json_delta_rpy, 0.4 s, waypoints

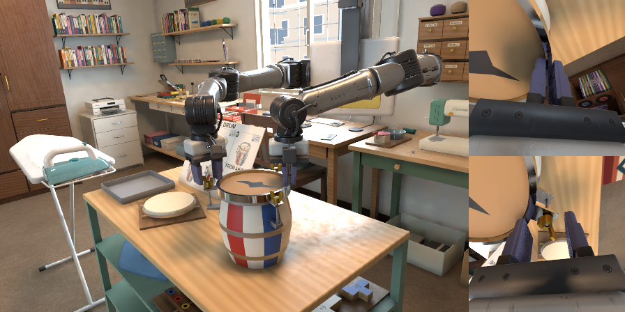R 704 -259 227, 0 0 -100, 84 -54 0, 45. L 632 -62 215, 0 0 -100, -35 94 0, 8. Base. Camera 1433 201 536, -85 -44 -29, -44 89 -7

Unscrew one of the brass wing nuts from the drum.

{"right": {"position": {"x": 0.3, "y": 0.5, "z": 0.5}, "rotation": {"roll": 0.0, "pitch": 0.0, "yaw": -55.0}}, "left": {"position": {"x": 0.1, "y": 0.5, "z": 0.0}, "rotation": {"roll": 0.0, "pitch": 0.0, "yaw": 0.1}, "grip": 0.00}, "base": {"forward": 0.0, "left": -0.1, "turn_left": 0.0}}
